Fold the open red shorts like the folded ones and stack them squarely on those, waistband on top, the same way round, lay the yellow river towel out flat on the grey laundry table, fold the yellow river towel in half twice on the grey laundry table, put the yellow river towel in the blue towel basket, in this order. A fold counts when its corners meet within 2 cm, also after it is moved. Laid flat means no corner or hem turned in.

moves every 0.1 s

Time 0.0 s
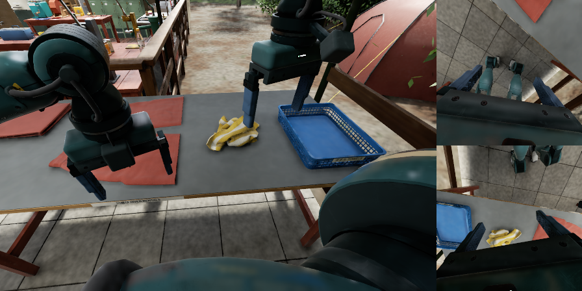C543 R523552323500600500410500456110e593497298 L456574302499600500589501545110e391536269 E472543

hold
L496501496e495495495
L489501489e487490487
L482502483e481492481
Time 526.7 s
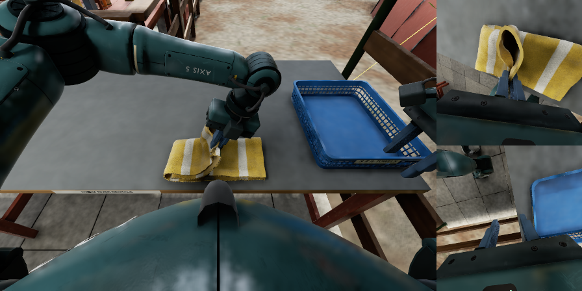C552 R581576295500600500501500600045e629537240 L493598324461592500592539498006e441529315 E500552

L514512500
L513511500500500502500
L513511500
L512510500501500502500
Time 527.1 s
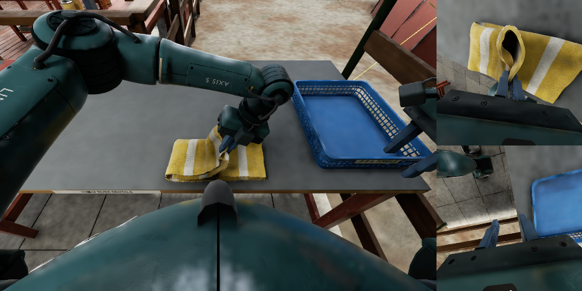C552 R581575295500600500501500600045e629537240 L498602324459591500591541498006e449532314 E500552

L511509499
L510508499500500501500
L509508500500500501500
L508507500500500502500
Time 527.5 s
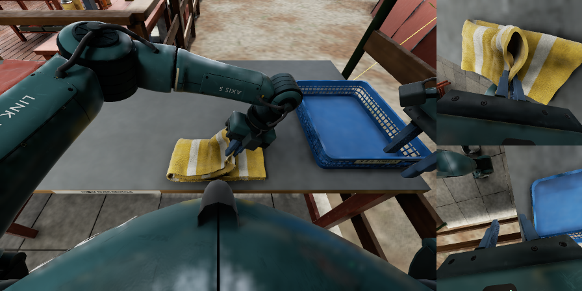C552 R581575295500600500501500600045e629537240 L503606323458591501591543499006e455535313 E500552

L507506500
L505503500
hold
hold
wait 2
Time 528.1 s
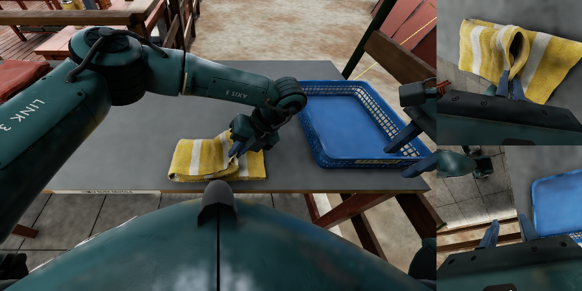C552 R581576295500600500501500600045e629537240 L505607323457590501590543499006e458536313 E500552

L497496500
L493493500500500499500
L492491500
L491490500500500499500
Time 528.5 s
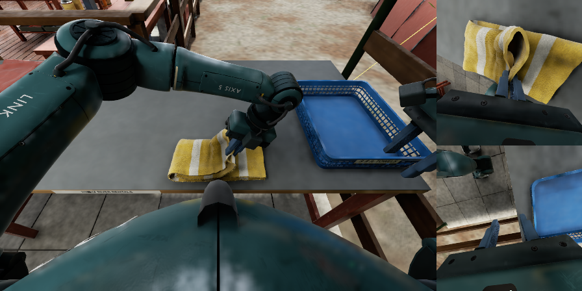C552 R581575295500600500501500600045e629537240 L502605324458591501591542499006e454534313 E500552

L491489500500500499500
L490489500
L489488500499500498500
L488488500e484489501
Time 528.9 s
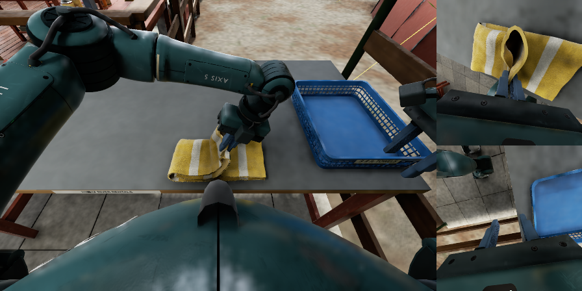C552 R581576295500600500501500600045e629537240 L498599324461592500592539498006e448531314 E500552

L487487500500500498500
L487487500500500498500
L486486500500499498500
L485487500500500498500
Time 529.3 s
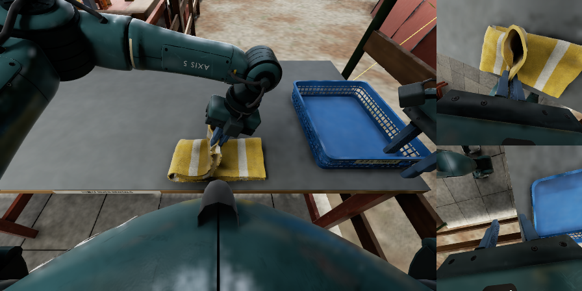C552 R581576295500600500501500600045e629537240 L492594324463593500593537499006e441527314 E500552

L485486500500500498500
L484486500500500497500
L483486500500500497500
L483486500500500497500
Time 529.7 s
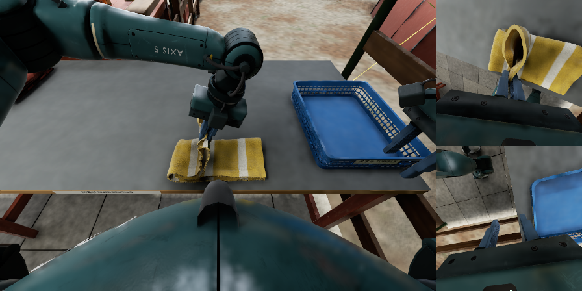C552 R581576295500600500501500600045e629537240 L486589324467594501594533498006e431523314 E500552

L483485500500500497500
L481485500500500495500
L480484500500500494500
L480483500500500493500
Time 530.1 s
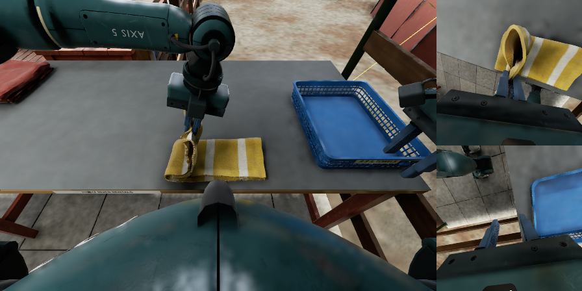C552 R581576295500600500501500600045e629537240 L477582324474597501597526498006e419520311 E500552

L479483500500500493500
L478483501500500493500
L478485501499500493500
L478488500499500493500e467498483
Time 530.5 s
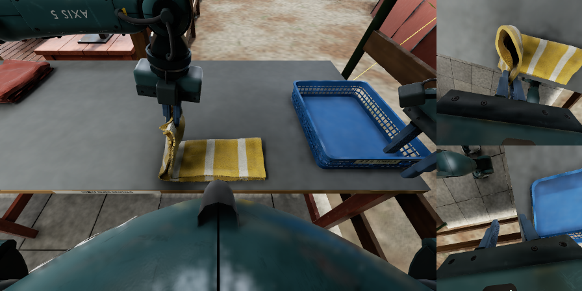C552 R581576295500600500501500600045e629537240 L469575324483599500599517498006e405519306 E500552

L477492500500500493500
L477496500500500493500
L477501500500500492500
L477506500500500492500
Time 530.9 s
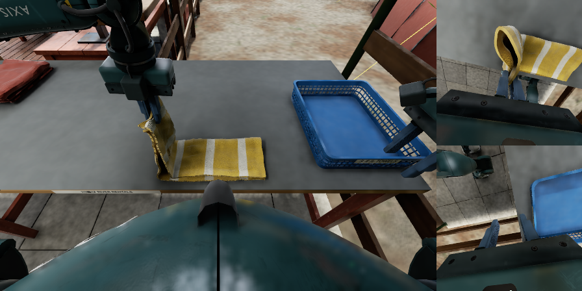C552 R581575295500600500501500600045e629537240 L458574324496600500600504498006e392521299 E500552

L477510501500499492500
L477513500500499492500
L477515500500500491500
L478516500500500492500
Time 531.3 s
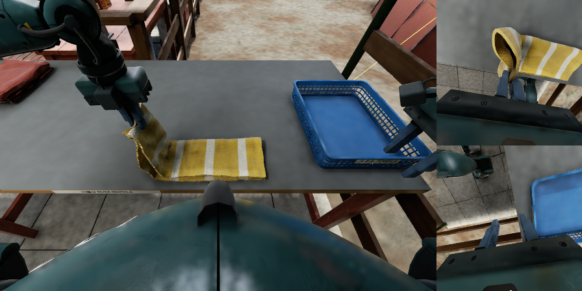C552 R581575295500600500501500600045e629537240 L449579324506600500600494499006e380528289 E500552

L478515501500500492500
L480514501500500493500
L481514500500500494500
L482515500501500495500
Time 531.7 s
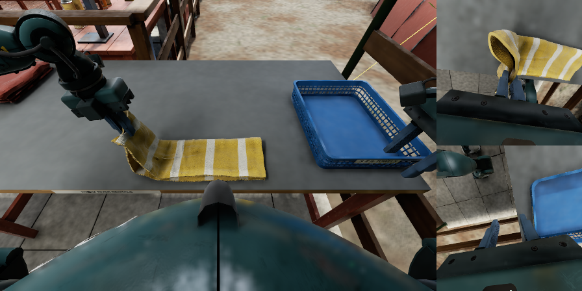C552 R581575295500600500501500600045e629537240 L439586324517599499599483499006e372533280 E500552

L483516500501500495500
L484516500500500495500
L484516501500500495500
L485516500500500495500
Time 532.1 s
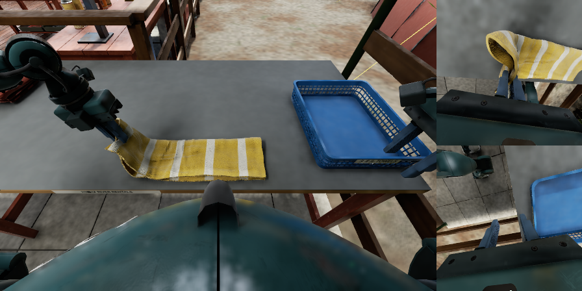C552 R581575295500600500501500600045e629537240 L432593325524597500597476498006e367537272 E500552

L485515500500500495500
L486515501500500495500
L487514501500500496500
L488513500500500496500
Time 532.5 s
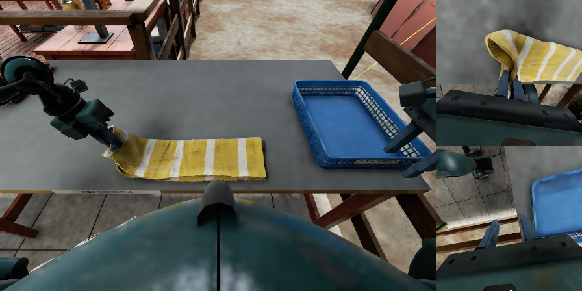C552 R581575295500600500501500600045e629537240 L427599325530595499595470498006e365539267 E500552

L489513500500500496500
L489513500500500496500
L490512500500499496500
L490511500500499496500
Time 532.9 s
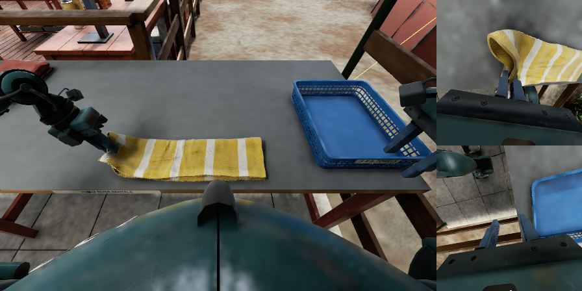C552 R581575295500600500501500600045e629537240 L423604325535594499594465499006e363541263 E500552

L491511500500500496500
L491510501500500497500
L492510500500500497500
L493509500500500497500
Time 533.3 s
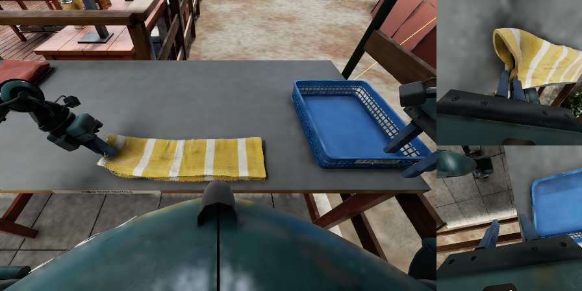C552 R581575295500600500501500600045e629537240 L419608325539592499592461499006e362542261 E500552

hold
hold
hold
L500500500
L500500500500500500540
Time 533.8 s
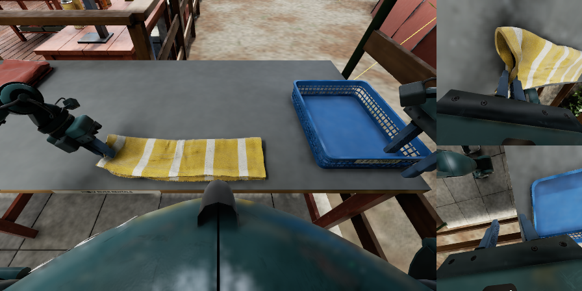C552 R581575295500600500501500600045e629537240 L418610325540591499591460499006e362542260 E500552

L500500500500500500540
L500500500500500500537
hold
hold
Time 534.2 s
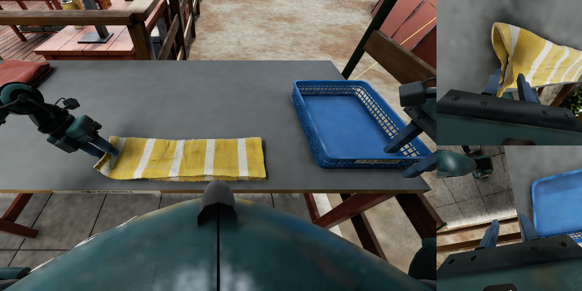C552 R581575295500600500501500600045e629537240 L418610325540591499591460499035e362542260 E500552

hold
hold
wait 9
L499500500500500500520
L498501500
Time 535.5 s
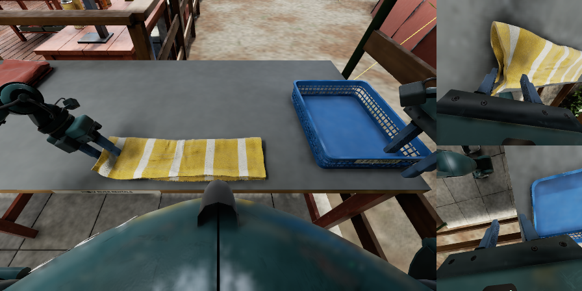C552 R581575295500600500501500600045e629537240 L418610325540591499591460499050e362542260 E500552

L497502500
L497502500
L498501500
L499500500
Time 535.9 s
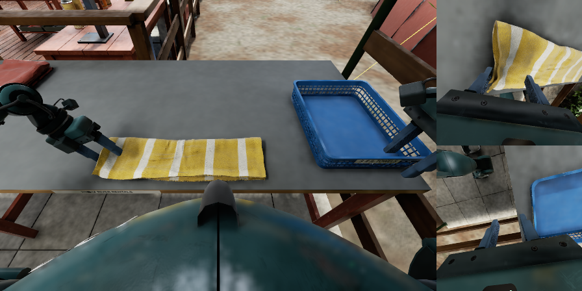C552 R581575295500600500501500600045e629537240 L417610325540591499591460499070e362542260 E500552

hold
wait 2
L499500500500500499500
L498500500500500498500
L497500500500500497500
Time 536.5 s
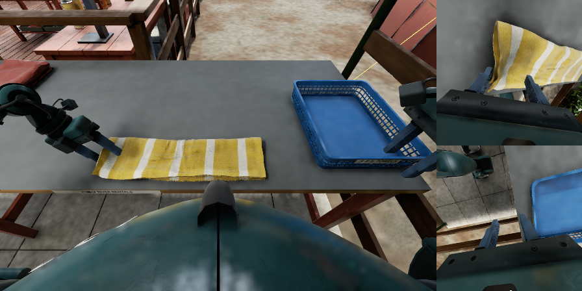C552 R581575295500600500501500600045e629537240 L416610325542591499591458499070e362542259 E500552

L496499500500500497500
L495499501501500496500
L495500500501500495500
L495500500500500495500
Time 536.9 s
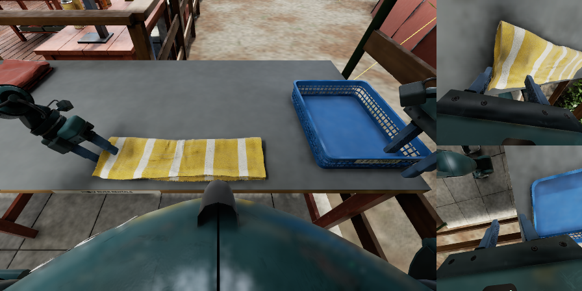C552 R581575295500600500501500600045e629537240 L414610325547588500588453498070e362543258 E500552

L496500501500500495500
L497500501500500495500
L497500500500500495500
L498500500500501496500
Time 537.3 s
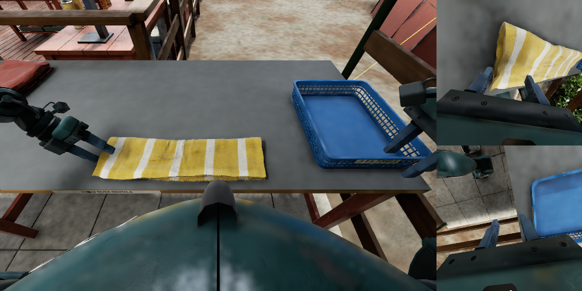C552 R581575295500600500501500600045e629537240 L413610325553585499585447498070e361543257 E500552

L500500501500501496500e501509498
L501500501500500497500e501515496
L498501499500500497500e501521493
L498501499500500497500e502523493
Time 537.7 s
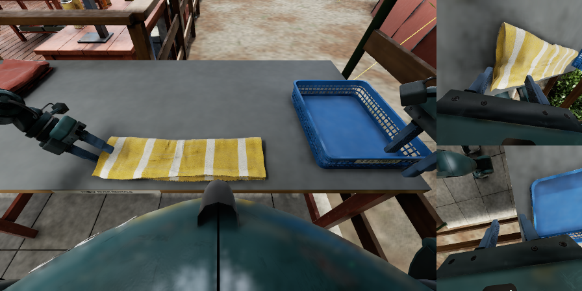C552 R581575295500600500501500600045e629537240 L413610325557582499582443498070e362548255 E500552

L497502499500500497500e503526493
L498501500500499497500e504525494
L498500500500499497500e503518495
Le502510497
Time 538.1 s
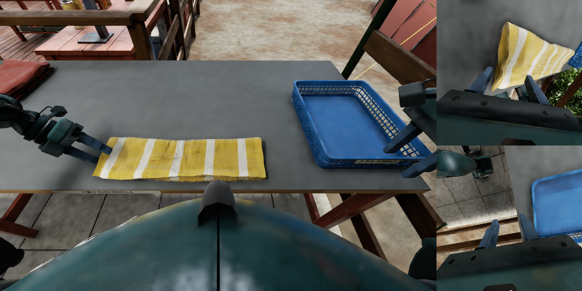C552 R581576295500600500501500600045e629537240 L412611325560580499580440498070e363558253 E500552

L500500501500500499500
hold
L500500500
hold
L501500500
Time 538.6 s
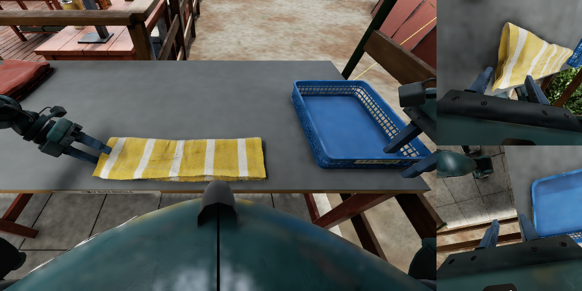C552 R581576295500600500501500600045e629537240 L412611325562579499579438499070e363559252 E500552

L503500500
L504500500
L504500500
L505500500
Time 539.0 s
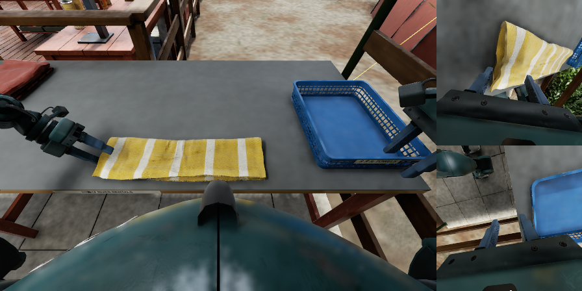C552 R581576295500600500501500600045e629537240 L413611325562579499579438499070e363559253 E500552

L506500500
L506500500
L505500500
L505500500
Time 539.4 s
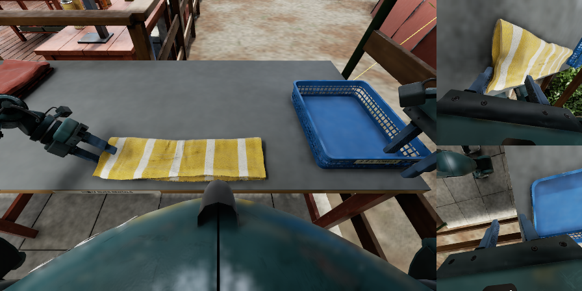C552 R581576295500600500501500600045e629537240 L416611325562579499579438499070e363560253 E500552

L505500500
L504500499
L503500499
hold
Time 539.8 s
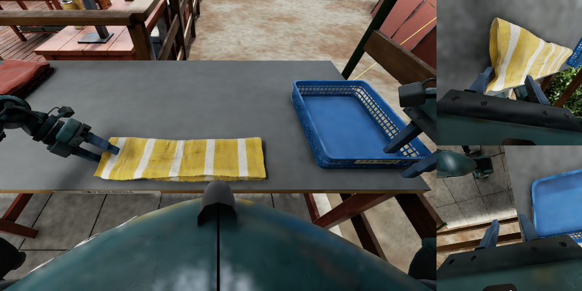C552 R581576295500600500501500600045e629537240 L417611325562579499579438499070e364560253 E500552

hold
hold
L499501501501500502482
L498502501501500504500
L497503500500500505500
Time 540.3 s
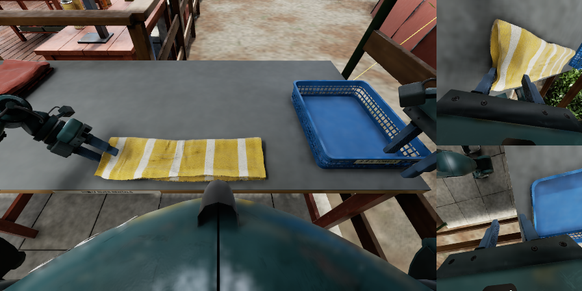C552 R581576295500600500501500600045e629537240 L417611325559581500581441498052e364560253 E500552

L497503500500500506500
L497504501500500507500
L496504501500500508500
L496504500499500509500
